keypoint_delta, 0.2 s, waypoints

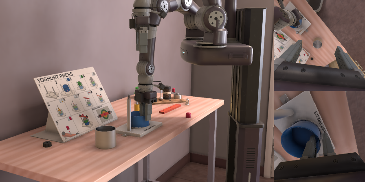R 38 439 1583, 0 100 0, 70 0 -72, 22. L 17 118 1418, 0 100 0, 12 0 -99, 94. Base. Camera 506, 0 20 98, 100 0 0

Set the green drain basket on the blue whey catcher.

R500476501 L500500500 B500500500
